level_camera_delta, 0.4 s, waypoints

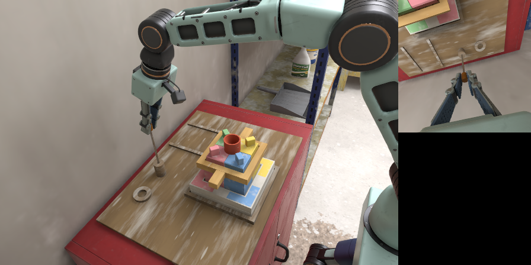R -175 461 607, -29 94 17, -50 0 -87, 16. Base. Camera 669, -6 64 77, 100 9 0

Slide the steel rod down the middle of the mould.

R505422498500500500498 B500500500
